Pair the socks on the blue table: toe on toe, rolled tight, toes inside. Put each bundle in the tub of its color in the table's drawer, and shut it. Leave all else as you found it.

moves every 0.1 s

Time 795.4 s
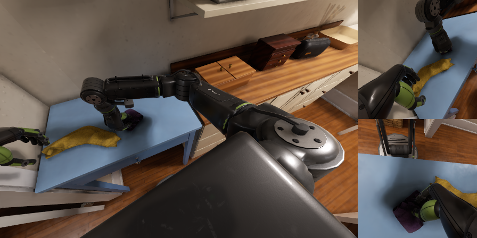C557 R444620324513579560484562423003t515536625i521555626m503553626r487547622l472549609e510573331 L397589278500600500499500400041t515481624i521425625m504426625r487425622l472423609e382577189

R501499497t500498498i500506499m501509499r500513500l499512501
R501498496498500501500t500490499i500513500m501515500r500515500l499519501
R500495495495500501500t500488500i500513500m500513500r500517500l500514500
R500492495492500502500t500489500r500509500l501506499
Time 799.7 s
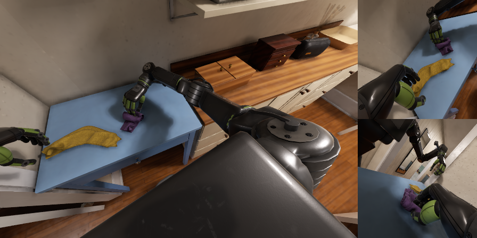C557 R448621337476587456459450424013t515530625i521558626m504557626r487555622l472561610e523584332 L397589277500600500499500400041t515481624i521425625m504426625r487425622l472423609e381577189

R501503498t500506500i500493500m500494500r500494499l500494500
R501504498t501507499i500491498m500493499r500494499l500494500
R501505498t501504499i500491498m500493499l500494500
R500505497t501508498i500494498m501496498l501493500
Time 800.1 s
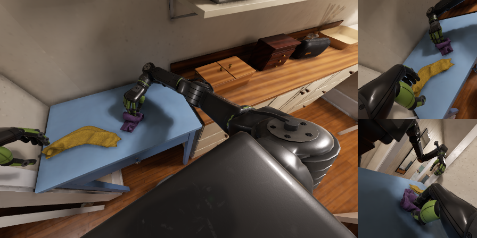C557 R448621336476587456459450424009t514530625i522553627m503554627r487548621l472554610e523585332 L397589278500600500499500400041t515481624i521425625m504426625r487425622l472423609e381577189

R500506497t501513497i499492497m501496497
Rt502518495i499492497m501495497
R500505498501500499500t502518495i499492497
R499498495508500495500t502518495
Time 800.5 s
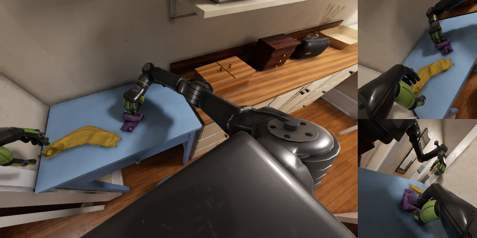C557 R448621336476587456459450423007t514531625i521551626m504554626r487548621l473549610e523585332 L397589278500600500499500400041t515481624i521425625m504426625r487425622l472423609e381577189

R498490493516500491500
R497485492520499490500m500494498e510483511
R496484491521499489500t502519495
R494485488520499489500i499493497
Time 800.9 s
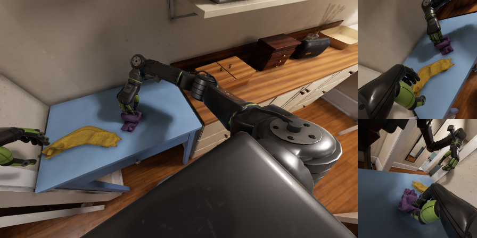C557 R447616334491598483455480413006t514530626i521549625m504552626r487548621l473549610e527579336 L397589277500600500499500400041t515481624i521425625m504426625r487425622l472423609e381577188

R492487483520499490500
R490490479520499490500t502520495m501495498
R489494477520499490500i499493498
R488498475520499490500
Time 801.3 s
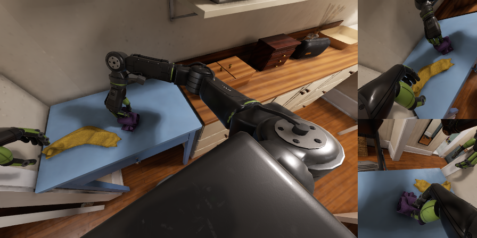C557 R443612326507599514455515412006t514530626i521549625m504551626r487547621l473549610e521571337 L397589277500600500499500400041t515481624i521425625m504426625r487425622l472423609e381577188

R488502474520498490500t503521494i499492497m500495498
R488508473519498490500
R489513474519498491500t502520494
R490519475518498492500e470493483
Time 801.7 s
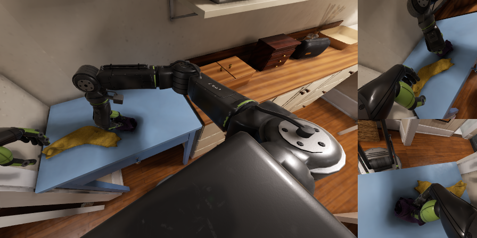C557 R439614318519590539461544419005t514531626i521550626m504551626r487547621l473549610e507566331 L397589277500600500499500400041t515481624i521425625m504426625r487425622l472423609e382577189

R492522477516498493500
R495514487510499496500
R499505496
hold
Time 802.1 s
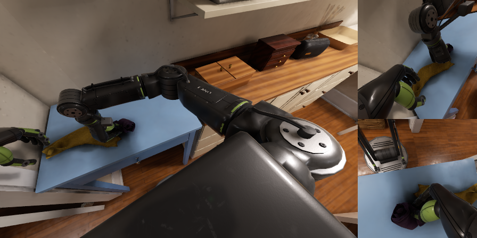C557 R436620311525578557467562429005t514531626i521550625m504551626r487547621l473549610e499565326 L397589278500600500499500400041t515481624i521425625m504426625r487425622l472423609e382577189

R502501500
hold
Ri499492497
R501501499t502514496i500498499m500500499r500505501l499505500
R500500498t501503498i500510501m500510499r499515501l498511501
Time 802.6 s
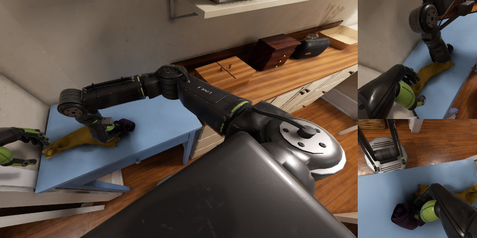C557 R436620311525579556467561428005t514531626i521550626m504552626r487548622l473550610e499565326 L397589278500600500499500400041t515481624i521425625m504426625r487425622l472423609e382577189

R500499497499500500500t501495499i500516501m501513500r499518500l499521501
R500498497t501494499i500518500m501514499r501512500l500514500
R499495496496500502500t501493499i500511497m500510499r501509500l501507499
R499492496493500504500i500506498m500505499r501505500l501504499
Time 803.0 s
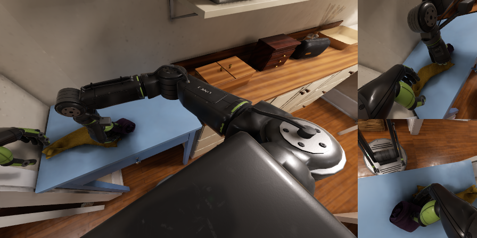C557 R435619309524581554467559426026t515526625i521567626m504567625r487566622l472567610e499565326 L397589278500600500499500400041t515481624i521425625m504426625r487425622l472423609e382577189

R500488498488500506500t500499500i500502500m500501500
R502483501483500508500
R506480509479500510500
R509480517476500511500t500501500
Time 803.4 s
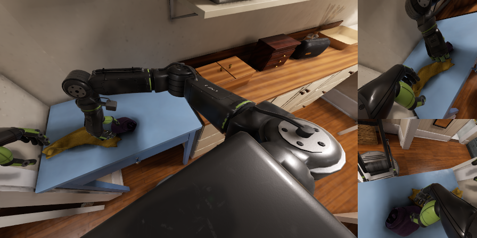C557 R435612309514594532461535415029t515525624i521569626m504568625r488569622l472570610e507567331 L397589278500600500499500400041t515481624i521425625m504426625r487425622l472423609e382577189

R513481525473500512500
R516483531472500513500
R518486535472500513500
R517488534474500512500
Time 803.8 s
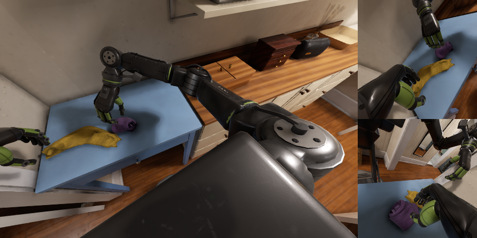C557 R440604320495599491459489409028t515525624i521569626m504568625r488569622l472570610e520574335 L397589277500600500499500400041t515481624i521425625m504426625r487425622l472423609e382577188

R511494521484500507500
R504499506
hold
hold
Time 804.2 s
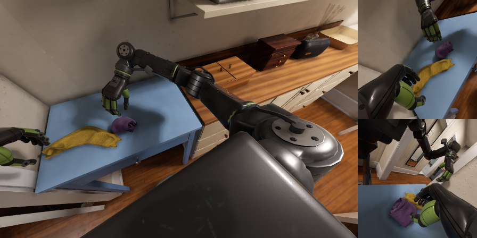C557 R442601325489597476460474412028t515525624i521569626m504568625r488569622l472570610e522576336 L397589277500600500499500400041t515481624i521425625m504426625r487425622l472423609e382577188

R501501499500500500500
hold
R509501501500506499500 L508503506500502500500t500512500i500488501m500487500r500488500l500488500
R524502504501518498500e545508509 L519506517500505500500t500524500i500476501m500476500r500478500l500479496
